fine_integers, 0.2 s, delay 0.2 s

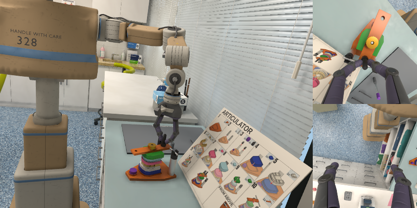R 285 -197 424, 0 0 -100, 0 100 0, 126, tips 0 -74 146, 0 74 147. L 422 433 140, 0 0 -100, -81 -59 0, 9, tips 0 13 146, 0 -13 147. Base. Camera 1106 102 509, -88 36 -30, 33 93 15
28508,-19662,42417,-15,-31393,3,12610,0,-7439,14612,0,7363,14674,42185,43318,13965,27954,-14269,31,905,0,1309,14604,0,-1256,14656,0,0,0

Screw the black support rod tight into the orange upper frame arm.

28534,-19649,42409,-15,-31399,7,12610,0,-7436,14613,0,7360,14675,42235,43269,13784,26458,-16891,147,0,0,-365,13709,0,1306,13232,0,5,-1
